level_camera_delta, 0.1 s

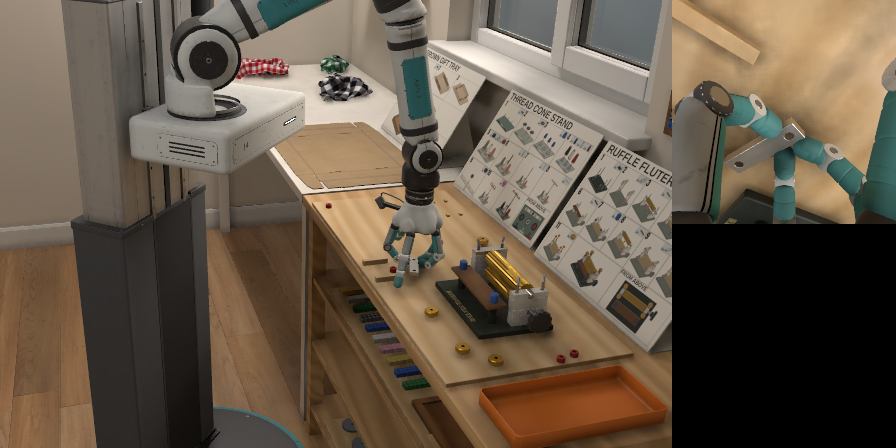R 189 774 1564, 0 100 0, 100 0 -7, 17, tips 0 -17 131, 113 -37 129, 8 14 132, -9 14 132, -108 -36 133. Base. Camera 792, 1 40 92, 100 -3 0

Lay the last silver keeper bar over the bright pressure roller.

R505462493500504500485t500504497i500500500m499497499r501497498l498500499 B500500500
